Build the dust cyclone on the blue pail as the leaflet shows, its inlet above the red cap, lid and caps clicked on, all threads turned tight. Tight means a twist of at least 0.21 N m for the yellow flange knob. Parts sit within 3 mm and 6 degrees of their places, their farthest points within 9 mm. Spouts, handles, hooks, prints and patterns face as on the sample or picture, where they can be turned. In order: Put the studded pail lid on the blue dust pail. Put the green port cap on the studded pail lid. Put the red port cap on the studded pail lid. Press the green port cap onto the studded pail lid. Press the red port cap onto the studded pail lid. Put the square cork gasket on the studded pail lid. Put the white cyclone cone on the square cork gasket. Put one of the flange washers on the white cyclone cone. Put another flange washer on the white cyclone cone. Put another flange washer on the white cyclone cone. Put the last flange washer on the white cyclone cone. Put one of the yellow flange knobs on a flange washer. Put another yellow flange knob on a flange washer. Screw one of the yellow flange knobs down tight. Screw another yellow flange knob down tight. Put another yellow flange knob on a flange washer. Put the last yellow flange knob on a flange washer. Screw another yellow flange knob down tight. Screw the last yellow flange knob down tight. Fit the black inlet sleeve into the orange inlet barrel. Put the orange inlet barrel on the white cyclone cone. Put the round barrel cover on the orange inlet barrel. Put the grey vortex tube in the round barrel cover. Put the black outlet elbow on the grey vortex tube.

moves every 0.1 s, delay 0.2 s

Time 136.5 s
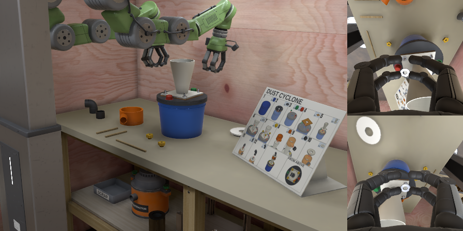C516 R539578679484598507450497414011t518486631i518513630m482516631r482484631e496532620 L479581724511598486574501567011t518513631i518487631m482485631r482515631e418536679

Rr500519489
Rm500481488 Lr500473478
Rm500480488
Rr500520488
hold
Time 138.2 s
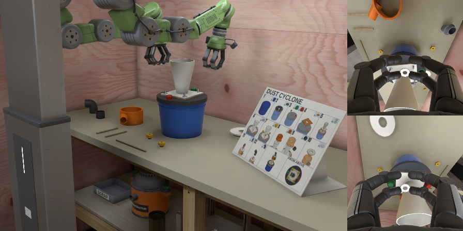C516 R541578698484598507449498414011t518486631i518513630m482515631r482484631e497532639 L481580743511598487574501567011t518513631i518487631m482485631r482515631e420536699

Rr500524484 Lm500527478
Rm500476485
Rm500476484
hold
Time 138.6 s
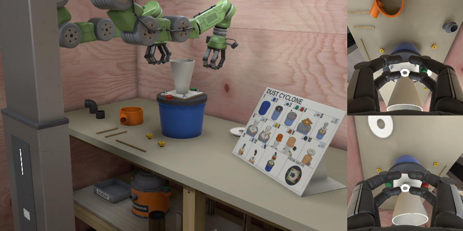C516 R541578699484598507449497414011t518486631i518513630m482515631r482484631e498531640 L482581743511598486574501567011t518513631i518487631m482485631r482515631e420536700

Rr500525483
R499498496
Rm500475483
R500501502r500525482 L500502502
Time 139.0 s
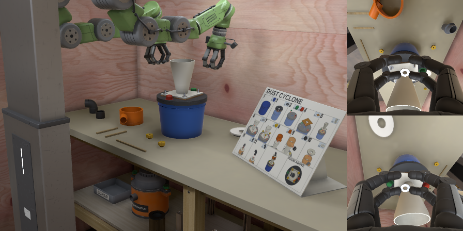C516 R541578699484598507449498414011t518486631i518513630m482515631r482484631e497532640 L481580743511598486574501567011t518513631i518487631m482485631r482515631e420536700

R499506501r500526482e501505502 L500506502e502505502
R498513499e501513501 L499512500e502513502
R498519498m500474482r500526481e501519501 L498519498e501520501
R499523498e501523502 L498524498e501523501
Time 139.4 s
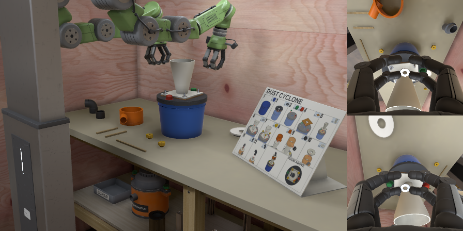C516 R541579699484598507449498414011t518486631i518513630m482516631r482484631e498532640 L482582744511598486574501567011t518513631i518487631m482485631r482515631e420537700

R499525498r500527481e502524502 L499525498e502524502
R499524498e501523501 L500524499e502524502
R499521499m500474481r500527480e501521501 L500521499e502522502
R499521499m500473481e502520502 L499521499e502521502
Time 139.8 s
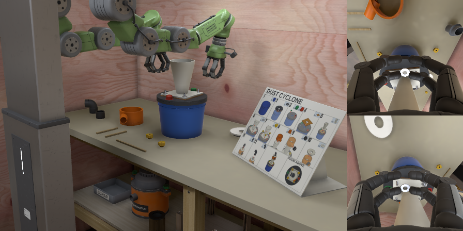C516 R541591699484598507449498414011t518486631i518513630m482516631r482484631e498545640 L481593744511598486574501567011t518513631i518487631m482485631r482515631e420549700

R499520499e501520502 L499520499e501521502
R499515498e502518502 L499515499e502518502
R499507498e502511502 L499508499e502511502
Rm500473480
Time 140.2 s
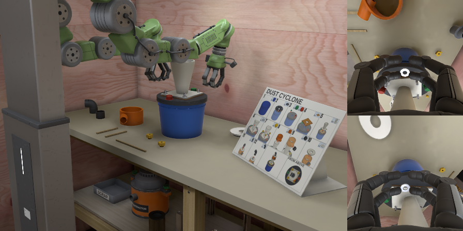C516 R541600699484598507449497414011t518486631i518513630m482516631r482484631e498554640 L482603744511598486574501567011t518513631i518487631m482485631r482515631e420558700

R498499499r500527479
hold
hold
hold
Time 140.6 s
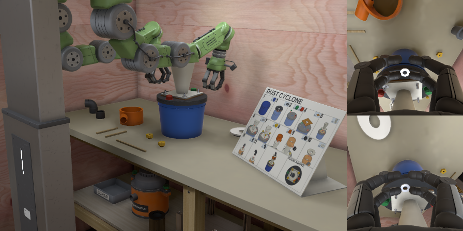C516 R541601699484598507449498414011t518486631i518513630m482516631r482484631e498555640 L482604744511598486574501567011t518513631i518487631m482485631r482515631e420559700

L499499499
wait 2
Rm500473479
Rr500527478
L500499499
R497495501500499500500 L502494498
R495492505500498500500 L507489496500501500500
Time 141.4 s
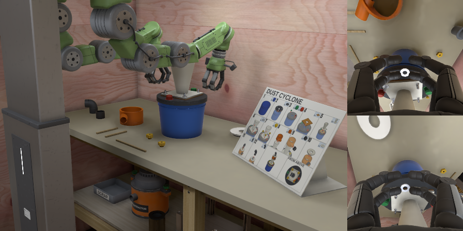C516 R541601699484598507449498414011t518486631i518513630m482516631r482484631e498555640 L482604744511598486574501567011t518513631i518487631m482485631r482515631e420559700

R488493515501496499500 L521487490500502500500
R482497525501493499500 L535491485500503499500
R480503530501492500500 L542498484501504499500
R481508528502492500500 L540505485501504499500
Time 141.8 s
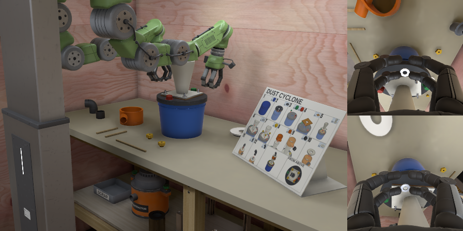C516 R537599704484599507453498412011t518486631i518513630m482516631r482484631e496552645 L488600741511598486576501565011t518513631i518487631m482485631r482515631e426555700

R487510517502495499500m500473478 L527509489
R493509506501498499500 L511511494
R496506501 L502507496
hold
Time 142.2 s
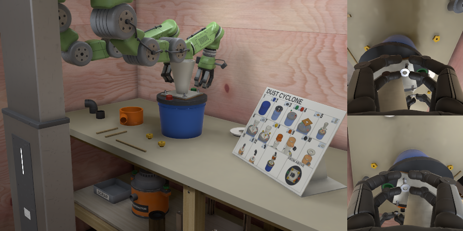C516 R532603714484599506462500408011t518486631i518513630m482516631r482484631e494553649 L503603736510598486578501562011t518513631i518487631m482485631r482515631e434554700

R498499498
hold
hold
hold
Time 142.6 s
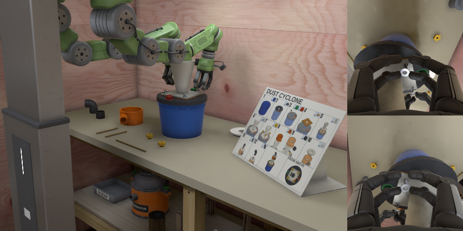C516 R531604715484599507462500407011t518486631i518513630m482516631r482484631e494553649 L503604736511598486578500562011t518513631i518487631m482485631r482515631e434555700

hold
L498499500
L497499500
R498498499
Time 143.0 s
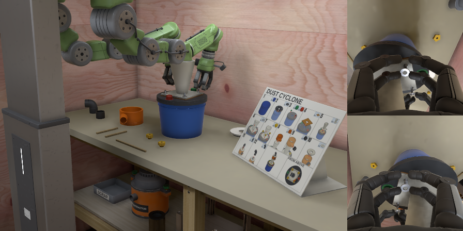C516 R531604715484599507462500407011t518486631i518513630m482516631r482484631e494553649 L503604736511598486578500562011t518513631i518487631m482485631r482515631e434555700

hold
hold
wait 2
R499499498
hold
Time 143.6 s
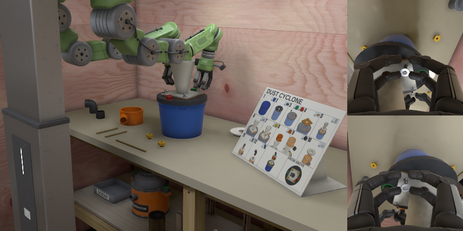C516 R531604715484599507462500407011t518486631i518513630m482516631r482484631e494553650 L503604736511598486578500562011t518513631i518487631m482485631r482515631e434555700

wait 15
L501500498
L502501497
L501502497
L499502498
L499503499
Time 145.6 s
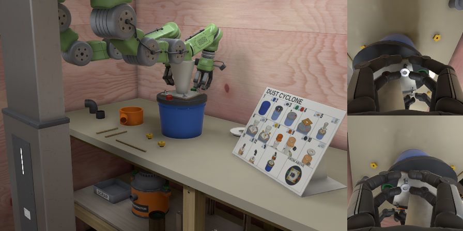C516 R531604715484599507462500407011t518486631i518513630m482516631r482484631e494553649 L504604736511598486578500562011t518513631i518487631m482485631r482515631e434555700

L499503499
L499503499
L499503499
hold
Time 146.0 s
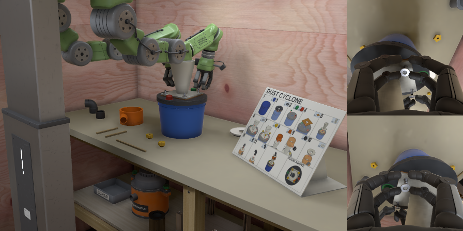C516 R531604715484599507462500407011t518486631i518513630m482516631r482484631e494553649 L504606736511598486578500562011t518513631i518487631m482485631r482515631e434556699

hold
hold
L499501499
L499504499t500503500i500497500m500524480r500476480
L499504499t500509500i500491500m500519482r500481482
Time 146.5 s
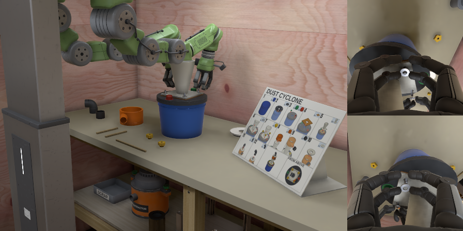C516 R531604715484599507462500407011t518486631i518513630m482516631r482484631e494553649 L504607736511598486578500562011t518513631i518487631m482485631r482515631e434557699

L499504499t500503500i500497500m500523481r500478481
Lt500506500i500494500m500517484r500483484
Lt500506500i500493500m500513486r500487487
Lm500511487r500489488
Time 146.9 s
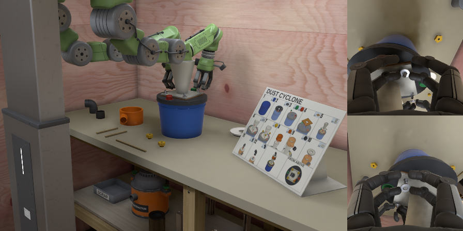C516 R531604715484599507462500407011t518486631i518513630m482516631r482484631e494553649 L504609736511598486578500562022t518519631i518481631m482484629r482516628e434558699

Lm500510490r500490491
Lm500509493r500491494
L498499499m500508496r500493496
Lm500506497r500494497
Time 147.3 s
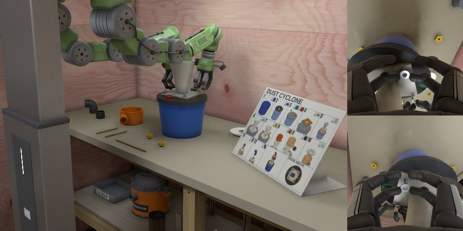C516 R531604715484599507462500407011t518486631i518513630m482516631r482484631e494553649 L504609736511598486578500562035t518525631i518474631m482483624r482516625e434558699

Lm500505499r500496499
L499499499m500503500r500498500
Lm500502501r500499501
Lm500500502r500501502
Lm500498503r500503503
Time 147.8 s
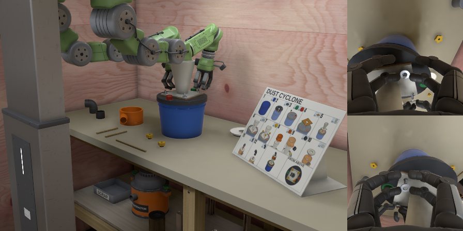C516 R531604715484599507462500407011t518486631i518513630m482516631r482484631e494553649 L504609736511598486578500562035t518525631i518474631m482484625r482516625e434558699

Lm500495503r500505503
Lm500492503r500507503
Lm500493503r500507503
Lm500495502r500505502
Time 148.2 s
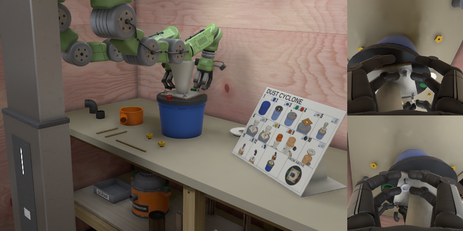C516 R531604715484599507462500407011t518486631i518513630m482516631r482484631e494553649 L504609736511598486578500562035t518525631i518474631m482481628r482520629e434558699

Lm500497501
Lr500501500
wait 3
R499500497 L499494499
R499501497 L499490499
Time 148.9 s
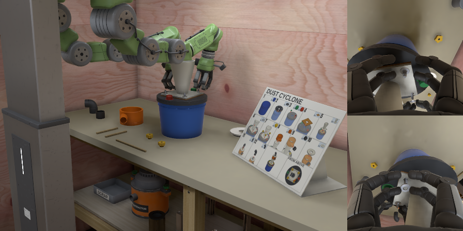C516 R531604715484599507462500407011t518486631i518513630m482516631r482484631e494553649 L504609736511598486578500562035t518525631i518474631m482475631r482525631e434558699

R499502497 L499488499
R499502498 L498488499
R499503498
R498502499 L499497499
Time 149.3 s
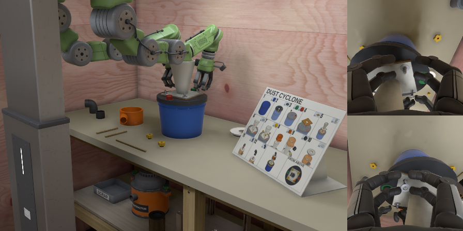C516 R531605714484599506462500407011t518486631i518513630m482516631r482484631e494554649 L504605736511598486578500562035t518525631i518474631m482475631r482525631e434555700

R498503499 L499499499
R498504499
Rr500527479
hold
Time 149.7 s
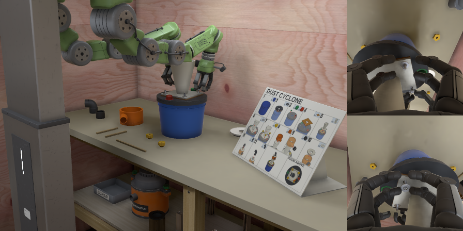C516 R531607714484598506462500407011t518486631i518513630m482515631r482485630e494555649 L504604736511598486578500562035t518525631i518474631m482475631r482525631e434555700

hold
R499501498m500473479
R499504498t500497500i500504500m500476480r500524481
R499505498t500491500i500509500m500481482r500518483
R498504499t500497500i500503500m500478481r500522481
